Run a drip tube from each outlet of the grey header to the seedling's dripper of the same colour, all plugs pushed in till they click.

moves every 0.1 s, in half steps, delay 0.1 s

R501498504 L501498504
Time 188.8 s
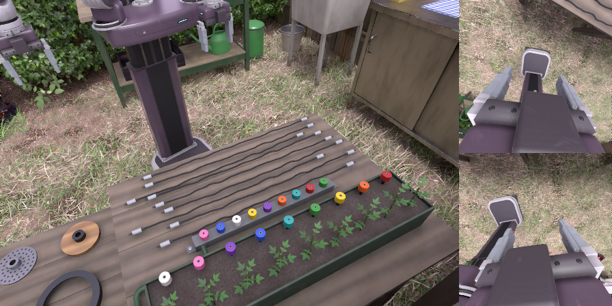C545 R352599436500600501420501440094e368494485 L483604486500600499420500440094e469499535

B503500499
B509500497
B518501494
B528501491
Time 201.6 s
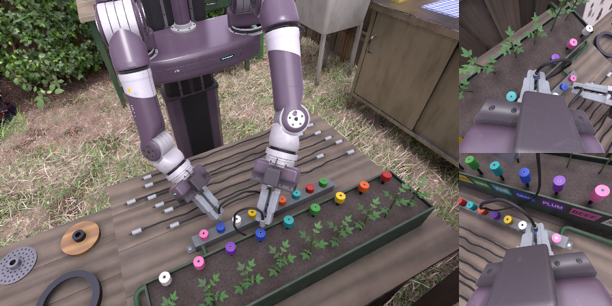C545 R484655347558570459442500418011e440553401 L511637330471573438410500543011e521546415

hold
R499510501 L496508501
R499520499 L493516498
R499520499 L493516498
R499514499 L497510500
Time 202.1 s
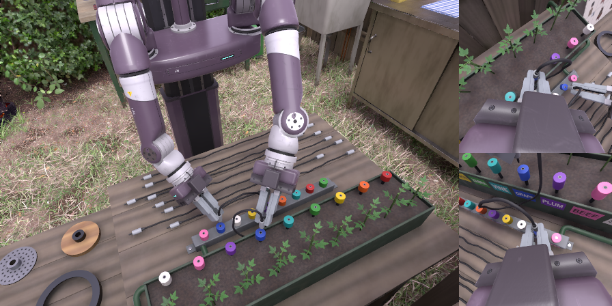C545 R483658346558570459442500418011e440556400 L510640330471573438410500543011e520549414

L500506503
R501500504 L500500503
R501498504
hold
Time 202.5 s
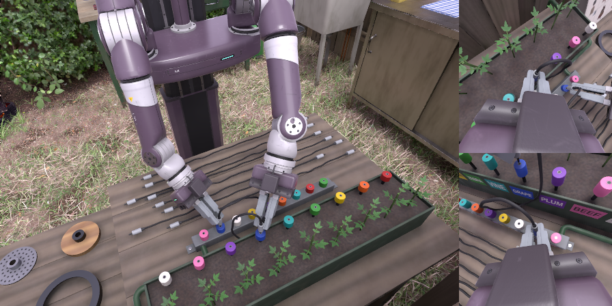C545 R483660346558570459442500418011e440557399 L510641329471573438410500543011e520550414

hold
hold
R500500503
R500502503 L498500504
R500504503 L498504504
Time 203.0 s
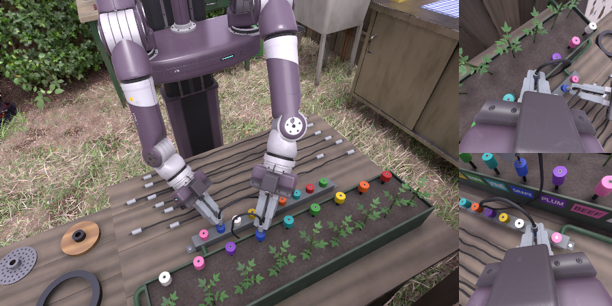C545 R483660346558570459442500418011e440557399 L510641329471573438410500543011e520550414

R500506500 L500508503
R501510501 L500512503
R500514503 L500514503
R501520501 L500520503
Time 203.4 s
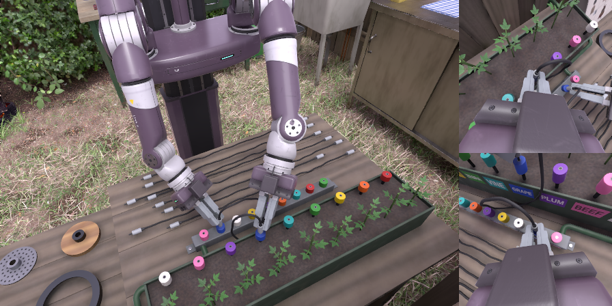C545 R483662346559569458442499418011e440559399 L510643329471572438410501543011e520552414

R501526501 L500528503
R501528501 L500532503
R501532501 L500536503507500499500
R501534501508500506500 L499538501
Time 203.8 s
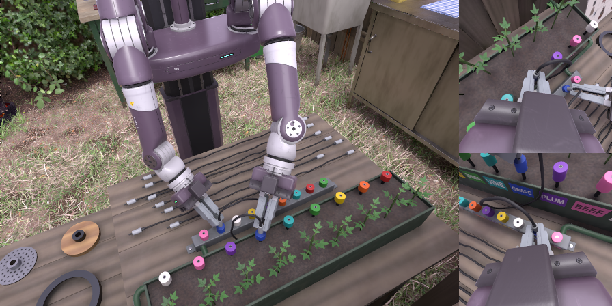C545 R483663346560567456442499418011e440562398 L510643329471571436410501543011e520554413

R501536501 L499540501
R501532501 L500540503
hold
hold
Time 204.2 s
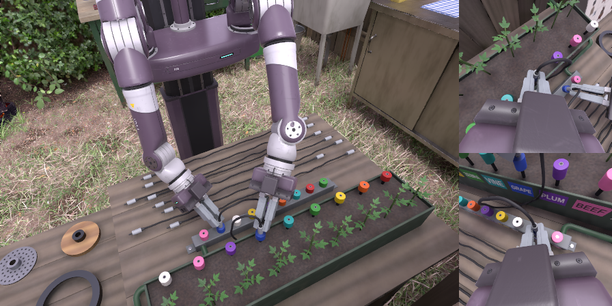C545 R483663346560568457442499418011e440562398 L510644329470571436410501543011e521555413

R501528501 L500536503
R501522501505500506500 L500528503
R501514501 L498520504507498499500
R501508501504500504500 L498510504
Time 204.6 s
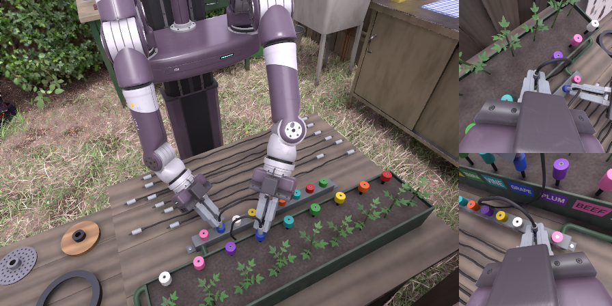C545 R483663346559569458443499418011e440561398 L510644329470572437410500543011e520554413

R501502501 L498504504504500499500
R501500501 L498502504501500499500
hold
hold
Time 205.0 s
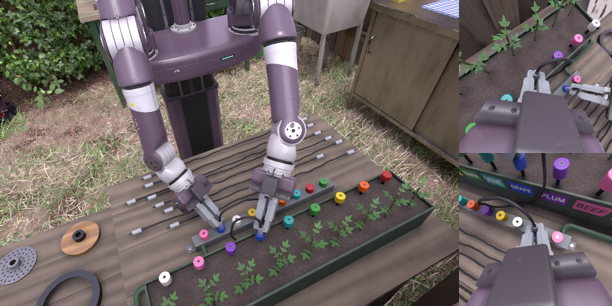C545 R483663346559570459443500418011e440560398 L510644329471573438409500542011e520553414

hold
hold
L500510506497500503500
R501502501 L500518506493500504500
R501504501 L500528506493500504500
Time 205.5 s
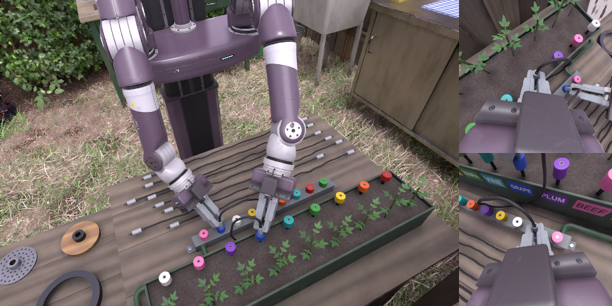C545 R483663346558570458442500418011e440561398 L510644329470570435409500542011e521554415

L500534506497500503500
R501506501 L500538506506500500500
L498540504514500495500
L498540504519500491500
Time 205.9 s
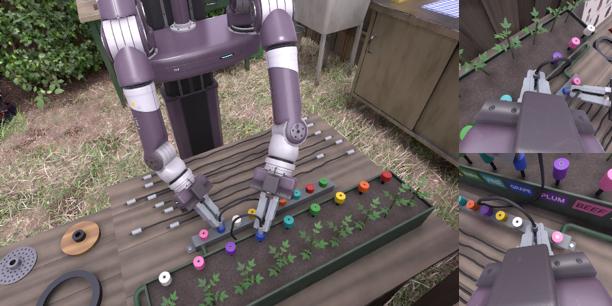C545 R483663346558569458442499418011e440561398 L510644329468566433410500543011e521556415

L498538504517500492500
L498538504510498496500
L500536506504498499500
R501504501 L500528506
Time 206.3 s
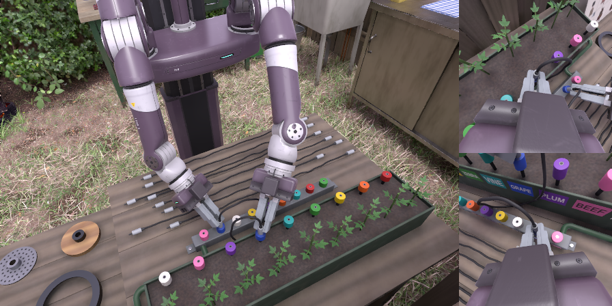C545 R483663346559569457442499418011e440561398 L510645329470569435410501543011e521556414

R501502501 L500518506
L500508506
R501500501 L498500504
L498498504
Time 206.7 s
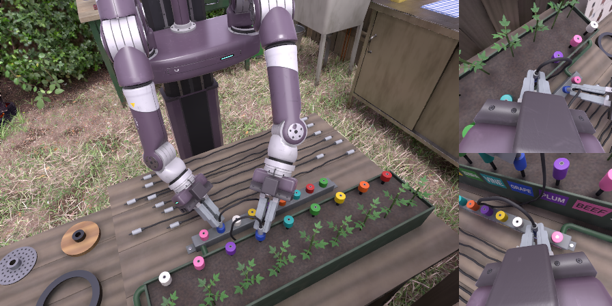C545 R483663346559570458443499418011e440560398 L510645329470570436410500543011e520554414

hold
L498498504501500499500
hold
R501500501500500500511 L500498506501500499511
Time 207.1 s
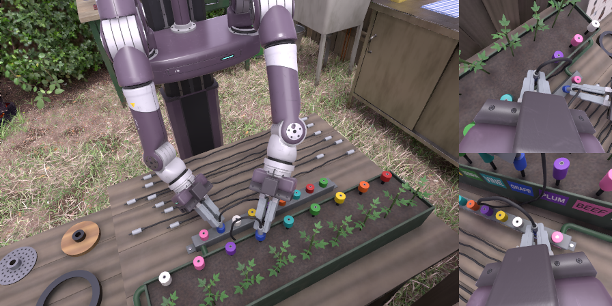C545 R483663346558570459443500418011e440560398 L510645329471571436409500542011e520554414

hold
hold
R500498503 L500498503
R498496504 L501496504
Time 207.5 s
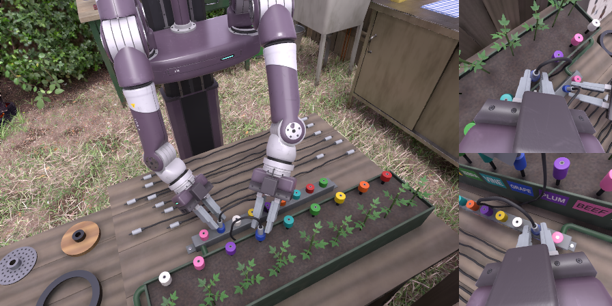C545 R483664346558570459443500418022e440560398 L509644329471572437409501542022e520553414

R491486508 L505490512
R485472513499498501500 L507478520501502499500
R475452520497496508500 L511460530507504496500
R468430524492492515503e491420516 L516450539513506491503e504468504
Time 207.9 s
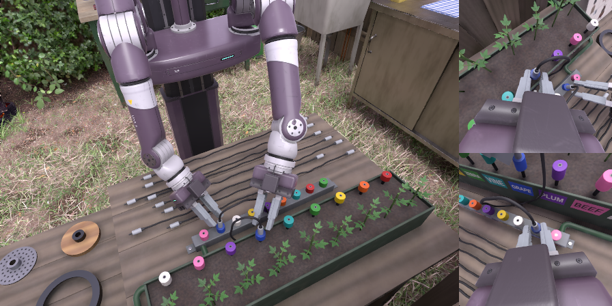C545 R481659348558570459443498418022e438554401 L511641332471573438410501543022e521547416

R469418522490488522500 L515448538518508487500
R476412519489486529500 L514450533522510483500
R481412515488486532500 L515454532525510483500
R482412510490486533500 L524458535525510480500
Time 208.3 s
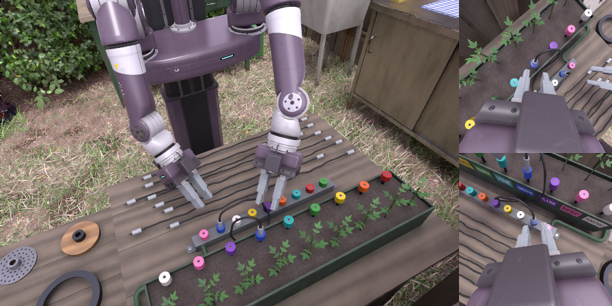C545 R475642352548576457452482414025e437534409 L514630339475583451413503549025e520534419

R481422509491488535500 L540466547525510480500
R480434507491488535503 L555472561525512480503
R481452506494488535500 L564480571525512480500
R481468503495490537500 L570488575525512480500
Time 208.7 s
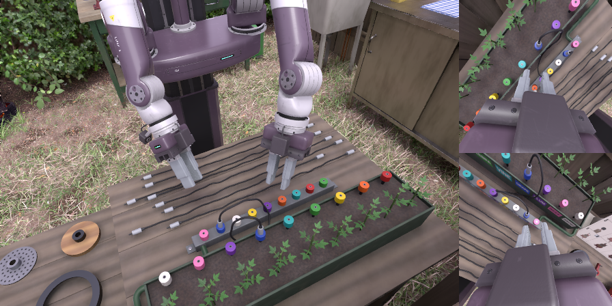C545 R470626353532583455467466412028e437520417 L523624350485594468418506557028e523526422

R481482503497492535500 L572496575525512480500
R481490503498492537500 L574500576524512479500
R481496503500492535500 L572500578524512479500
R480500505501492537500 L572502578524512479500
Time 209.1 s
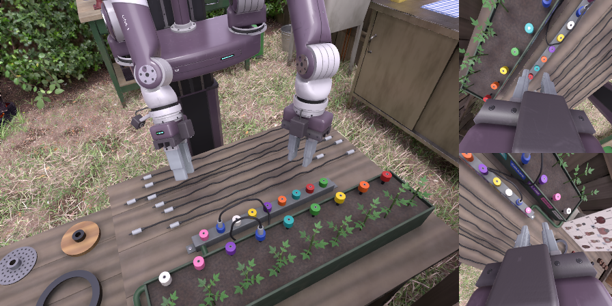C545 R466623353512589455484457411028e441516417 L539623366497599486424507565028e527521426

R481504503502492536503 L574504576524514479503
R481508503504494534500 L574508573524514479500
R481514503505494536500 L574514573522512477500
R481520503506492537500 L571518573521512476500
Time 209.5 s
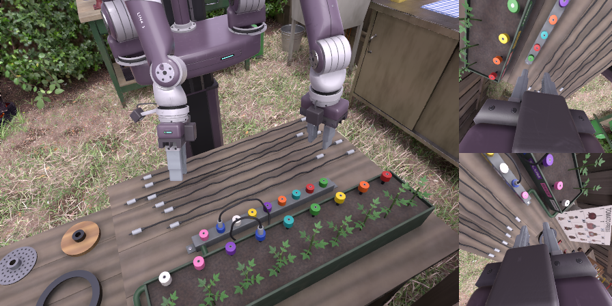C545 R462624354491590458500457410031e447516413 L555625382512599502432507573031e532520428

R481526506508492536500 L570524572521514476500
R481532506508492533500 L567532569521514476500
R483542505508492533500 L566540564520512477500
R481550503511492533500 L562546563520512477500
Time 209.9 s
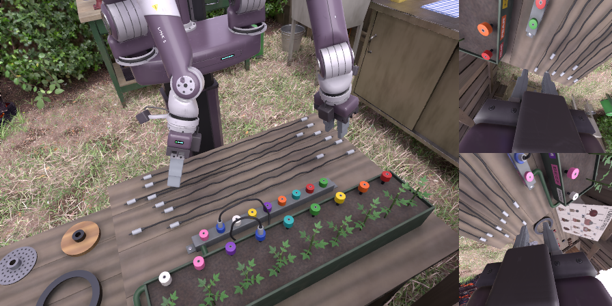C545 R458631354470587462516465408031e455524407 L570631396529595515441506580031e536524428

R483556505511492533500 L558554558520514474500
R483562505511490533500 L554562554518514473500
R484568506512490532500 L548566548517512474500
R486574505511490530500 L543570545517512474500
